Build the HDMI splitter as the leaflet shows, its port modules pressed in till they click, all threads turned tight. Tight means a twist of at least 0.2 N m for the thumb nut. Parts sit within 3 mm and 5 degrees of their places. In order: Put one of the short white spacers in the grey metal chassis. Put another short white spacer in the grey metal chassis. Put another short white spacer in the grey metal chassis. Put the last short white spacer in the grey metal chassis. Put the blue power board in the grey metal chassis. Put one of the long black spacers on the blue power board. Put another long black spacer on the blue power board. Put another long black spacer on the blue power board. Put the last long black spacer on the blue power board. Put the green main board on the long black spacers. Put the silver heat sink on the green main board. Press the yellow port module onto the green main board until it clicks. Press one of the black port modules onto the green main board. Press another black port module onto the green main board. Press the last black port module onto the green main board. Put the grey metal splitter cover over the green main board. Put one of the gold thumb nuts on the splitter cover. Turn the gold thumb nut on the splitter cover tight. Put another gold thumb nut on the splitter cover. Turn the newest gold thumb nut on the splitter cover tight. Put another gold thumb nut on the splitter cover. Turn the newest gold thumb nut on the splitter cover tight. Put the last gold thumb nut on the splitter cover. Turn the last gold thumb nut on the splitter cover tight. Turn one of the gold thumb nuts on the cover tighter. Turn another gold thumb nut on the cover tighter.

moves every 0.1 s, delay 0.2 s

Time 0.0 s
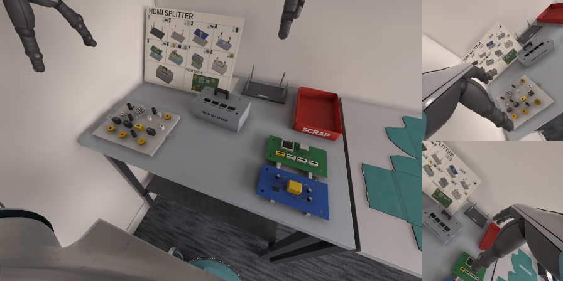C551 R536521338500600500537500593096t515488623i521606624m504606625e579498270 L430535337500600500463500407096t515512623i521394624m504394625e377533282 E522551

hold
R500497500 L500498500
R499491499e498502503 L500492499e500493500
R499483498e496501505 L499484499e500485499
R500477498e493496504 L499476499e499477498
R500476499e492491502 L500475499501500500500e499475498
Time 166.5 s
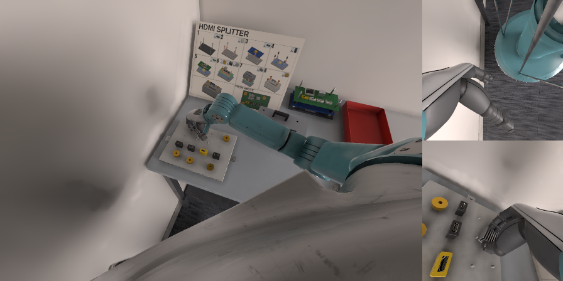C557 R489634348500600500427500568028t516525624i521568625m504568625e571595299 L451705190531570436528429435096t515512623i521394624m504394625e454595165 E474557

R513463496500506500500
R524458497500510500500
R534460500500512500500
R543466505499513500500
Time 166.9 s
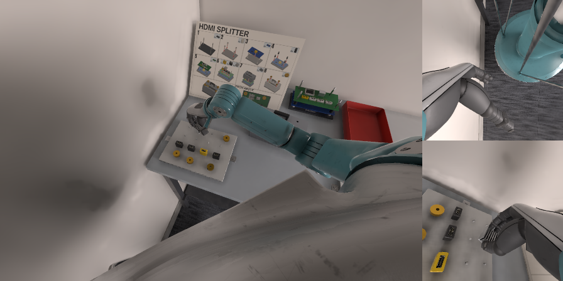C557 R491624348500600500430500571027t515527624i521569625m504569625e573593301 L452705190531570436528429435096t515512623i521394624m504394625e454595165 E474557

R548472509499513499500
R550477512500512499500
R551482514500512500500
R552485516500512500500
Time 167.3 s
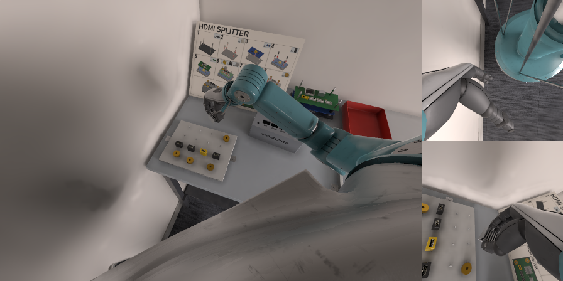C557 R508609349499600500444500583027t515527624i521569625m504569625e583589302 L451705190531570436528429435096t515512623i521394624m504394625e454595165 E474557

R552488517500513500500
R552490518500513499500
R552492519500513499500
R552493520500512500500
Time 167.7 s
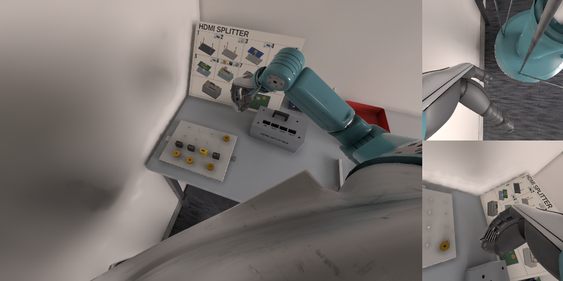C557 R529602356499600500459499591027t515527624i521569625m504569625e597582298 L451705190531570436528429435096t515512623i521394624m504394625e454595165 E474557

R553495520500512500500
R552497521500513500500
R552499521500513499500
R552501522500513499500
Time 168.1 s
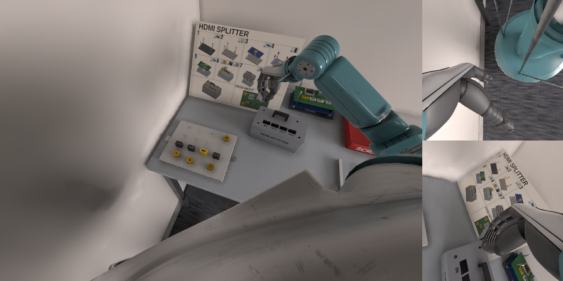C557 R552599364499600500476500597027t515527624i521569625m504569625e608576293 L451705190531570436528429435096t515512623i521394624m504394625e454595165 E474557

R551502523500512500500
R550504523500512500500
R550505524500513499500
R550507525500513499500
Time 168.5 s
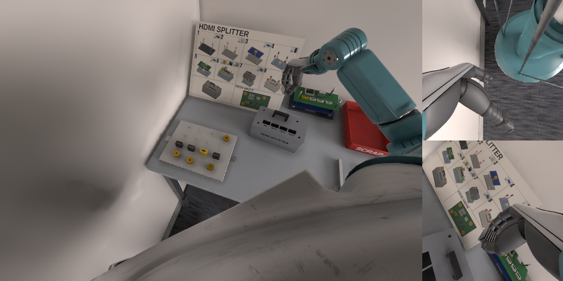C557 R573599373499600500495500600027t515527624i521569625m504569625e612573290 L451705190531570436528429435096t515512623i521394624m504394625e454595165 E474557

R549510526501512499500
R547515527501512499500
R544519528501513499500
R536523528500512500500
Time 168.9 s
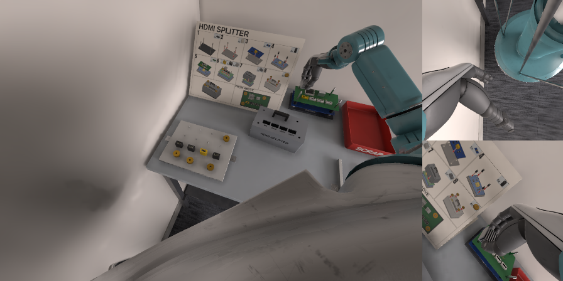C557 R595602384499600500513500599027t515527624i521569625m504569625e612571292 L451705190531570436528429435096t515512623i521394624m504394625e454595165 E474557

R525527526500510500500
R514525520501508499500
R505519511501505499500
R501512505
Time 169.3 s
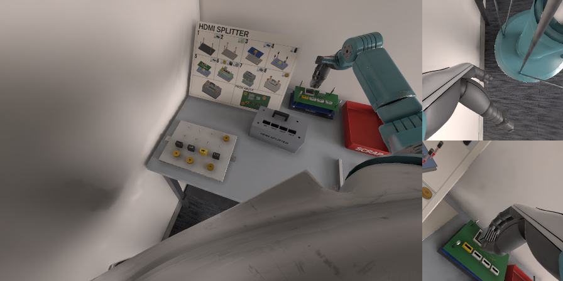C557 R609610394499600500528501596027t515527624i521569625m504569625e607570300 L451705190531570436528429435096t515512623i521394624m504394625e454595165 E474557

hold
hold
R499500500
hold
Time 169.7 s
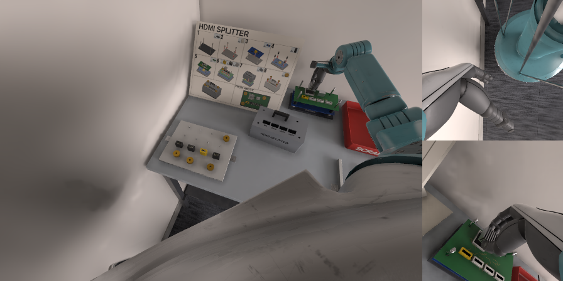C557 R612617398499600500534500594027t515527624i521569625m504569625e604572302 L451705190531570436528429435096t515512623i521394624m504394625e454595165 E474557

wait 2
R500502500t500516496
R500505500500499499500
R500506499
R499506499500499499500
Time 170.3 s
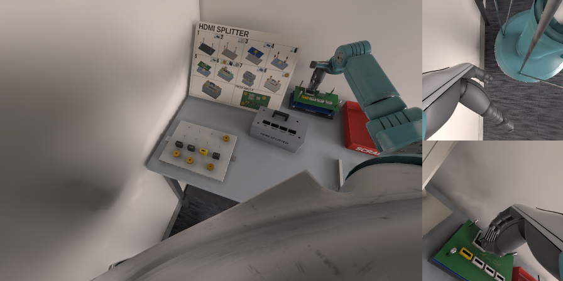C557 R612617398499600500533500594027t515527624i521569625m504569625e604572302 L451705190531570436528429435096t515512623i521394624m504394625e454595165 E474557

R499506500
R500506500
R500505500
R500505500
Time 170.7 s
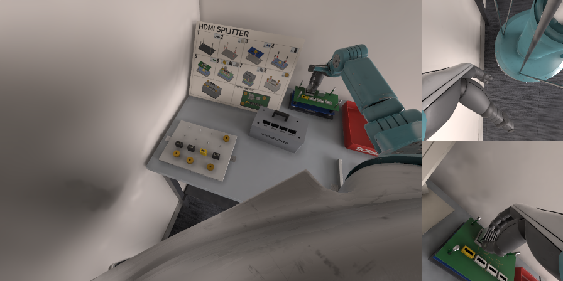C557 R612620398501600500532499595027t515526624i521568625m504568625e604573302 L451705190531570436528429435096t515512623i521394624m504394625e454595165 E474557

R500505500
hold
hold
Rt501515496i500491498m500494498
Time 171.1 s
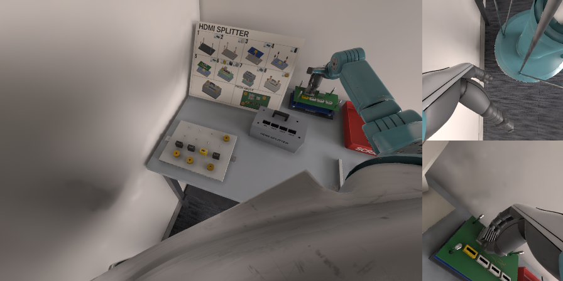C557 R612623398501600501532499595027t515526624i521568625m504568625e603574302 L451705190531570436528429435096t515512623i521394624m504394625e454595165 E474557

Rt501506498i500496499m500498499
Rt500499500i500501500m500501500
Rt500499500
Rt500499500i500502500m500502500
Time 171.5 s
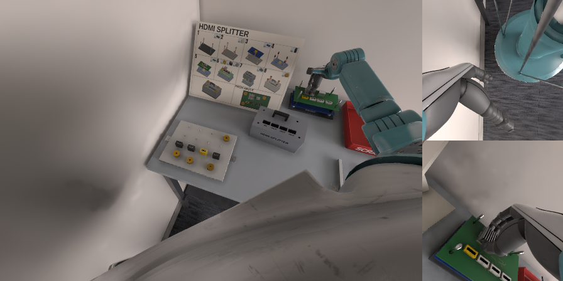C557 R612623398501600501532499595028t515526624i521568625m504568625e603574302 L451705190531570436528429435096t515512623i521394624m504394625e454595165 E474557

Rt500498500i500502500m500502500
Rt500495500i500505500m500505500
Rt500494500i500505500
Ri500503500
R500500500t500498500
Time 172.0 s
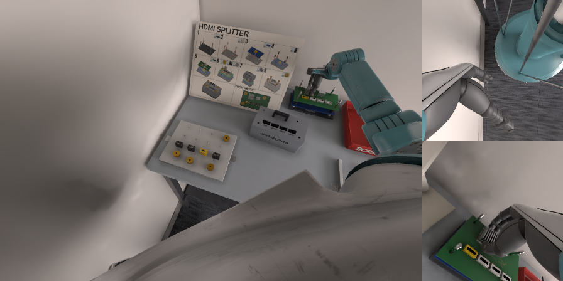C557 R612623398501600500532499595034t515523624i521572625m504572625e603574302 L451705190531570436528429435096t515512623i521394624m504394625e454595165 E474557

Rm500501500
R500492500
R500481499
R496473490
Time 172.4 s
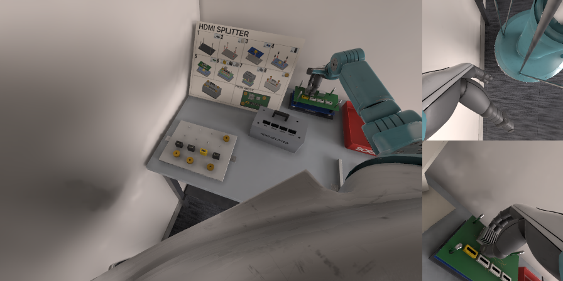C557 R612623398501600500532499595041t515518624i521575625m504575625e603574302 L451705190531570436528429435096t515512623i521394624m504394625e454595165 E474557

R490471478
R478476468
R466483464
R457490464
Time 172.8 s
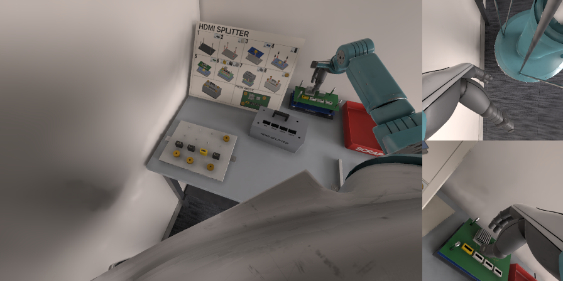C557 R610613394501600501532499595042t515518624i521575625m504575625e608572298 L451705190531570436528429435096t515512623i521394624m504394625e454595165 E474557

R453494466
R451497468
R450499470
R449501471
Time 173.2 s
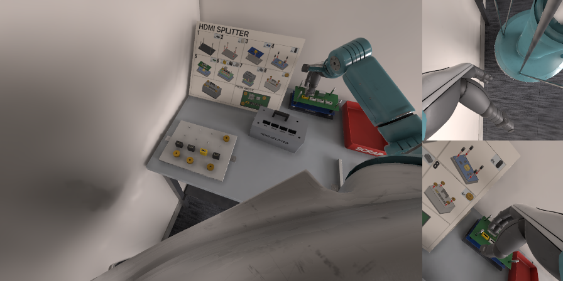C557 R596608381501600501532499595042t515518624i521575625m504576625e611576289 L451705190531570436528429435096t515512623i521394624m504394625e454595165 E474557

R448502472
R448503473
R448504474
R448506475
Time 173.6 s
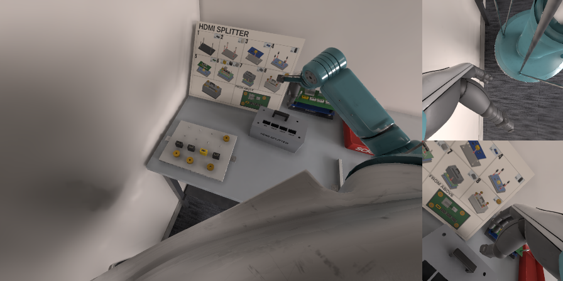C557 R572608367501600501532499595042t515518624i521575625m504576625e606582287 L451705190531570436528429435096t515512623i521394624m504394625e454595165 E474557

R448508476499500501500e472516509
R448509477e468516509
R448511479e464517507
R447513480e460518505
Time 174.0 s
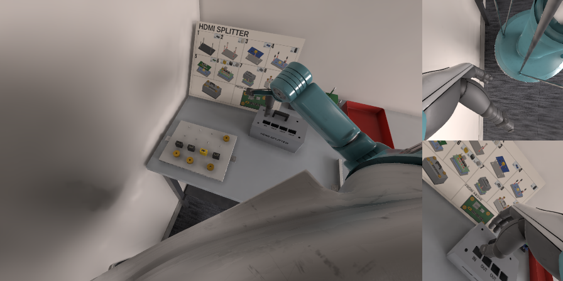C557 R550610356501600501532499595042t515518624i521575625m504576625e596589290 L451705190531570436528429435096t515512623i521394624m504394625e454595165 E474557

R447515481e459516503
R448517482e459514501
R449519484e459512499
R453520487e463510497
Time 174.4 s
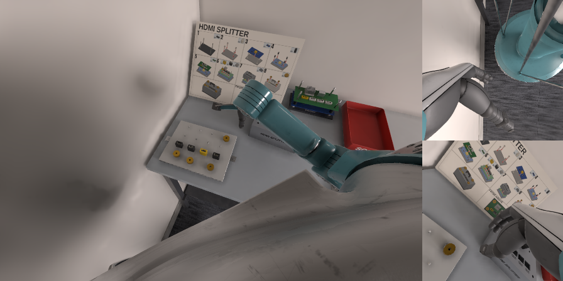C557 R528615347500600500533500595042t515518624i521575625m504576625e580596293 L451705190531570436528429435096t515512623i521394624m504394625e454595165 E474557

R459520490e468507496
R470517494e477505497
R481512496500501501500
R490506498
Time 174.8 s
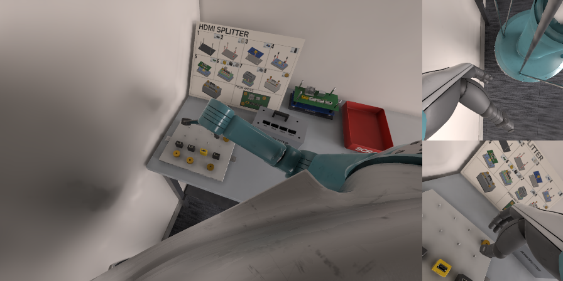C557 R508624342501600500532500595042t515518624i521575625m504576625e564600292 L451705190531570436528429435096t515512623i521394624m504394625e454595165 E474557

hold
hold
hold
R500498500e498500496 L500498500
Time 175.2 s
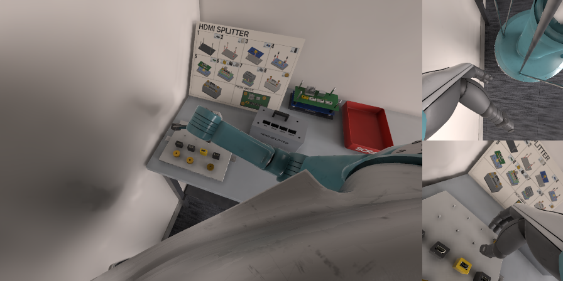C557 R503627340500600500533500594042t515518624i521575625m504576625e560601291 L452705190531570436528429435096t515512623i521394624m504394625e454595165 E474557

R500492500e491499483 L500493501e498493499
R500483500e483494473 L500485500e497485498
R500478500e479489469 L499478500e497480497
R500477500e478485470 L500476500e497478496
R501480500e478484470 L501479500e497480498
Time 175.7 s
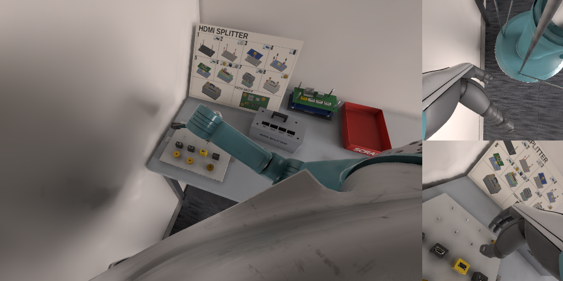C557 R503626341500600500533500594042t515518624i521575625m504576625e556602285 L451705191531570436528429435096t515512623i521394624m504394625e453594165 E474557

R501487500e479486471 L501486499e497485501
Re482493477 Le497493501
hold
hold
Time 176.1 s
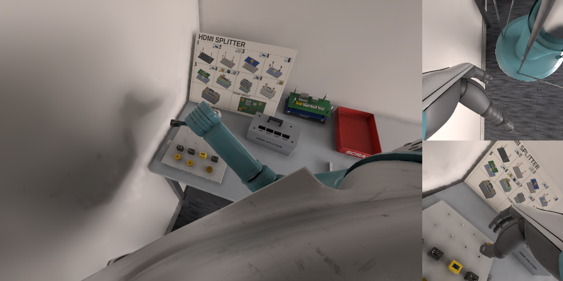C557 R502626343499600500533500594042t515518624i521575625m504576625e545606275 L450705193531570436528429435096t515512623i521394624m504394625e451596166 E474557

hold
hold
R495502492e503501499
R489506483e506501498
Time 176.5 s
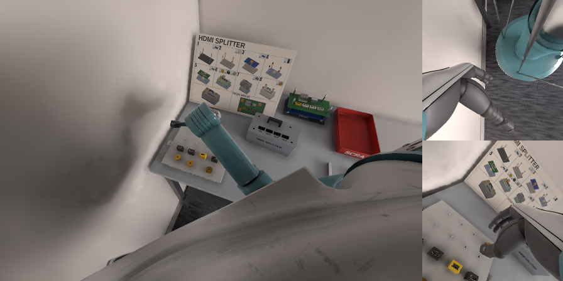C557 R502627343500600500533500594042t515518624i521575625m504576625e543606272 L450705193531570436528429435096t515512623i521394624m504394625e451596166 E474557

R485509474e509502499
R484509471e505502495
R487508476e500501492
R490506484500500500500
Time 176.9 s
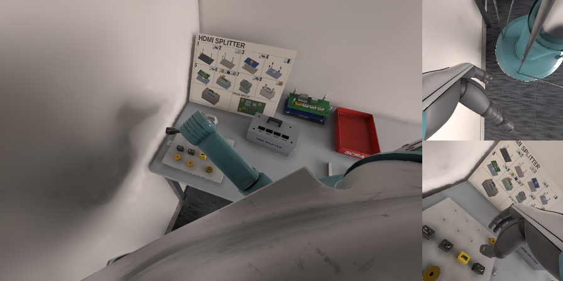C557 R498629337500600500533500594042t515518624i521575625m504576625e545606272 L450705193531570436528429435096t515512623i521394624m504394625e451596166 E474557

R495503492
R498501497
hold
hold
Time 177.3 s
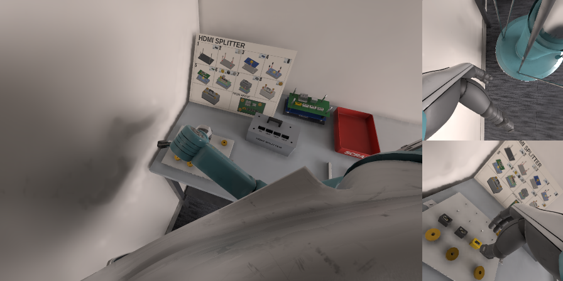C557 R494632329500600501533499594042t515518624i521575625m504576625e545607269 L450705193531570436528429435096t515512623i521394624m504394625e451596166 E474557

Rt500503500i500499500m500497500
Rt500505500i500496500m500495500
Rm500495500
Rt500504500i500496500m500495500
Rt500504500i500497500m500495500
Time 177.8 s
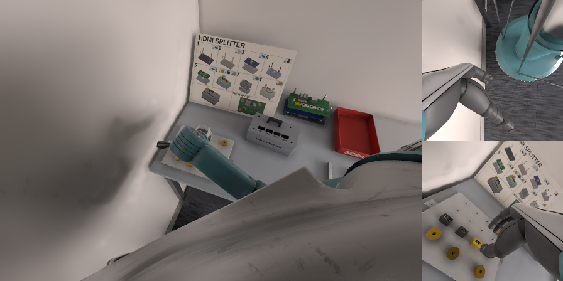C557 R494632329500600500533500594038t515521624i521574625m504573625e545607269 L450705193531570436528429435096t515512623i521394624m504394625e451596166 E474557

Ri500497500
Rt500503500i500497500
Rt500501500i500501500
Rt501507498i500497499m500497499
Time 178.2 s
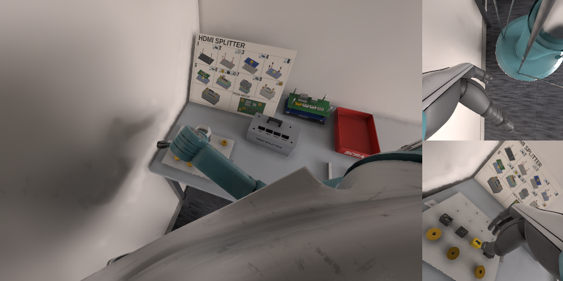C557 R494632329500600500533500594028t515525624i521569625m504567625e545607269 L450705193531570436528429435096t515512623i521394624m504394625e451596166 E474557

Rt501500500i500501500m501500500
R500501500t500506499i500497500m500498500
R500509500t501510498i500494499m500497499
R500518500t501516495i500490497m500495498
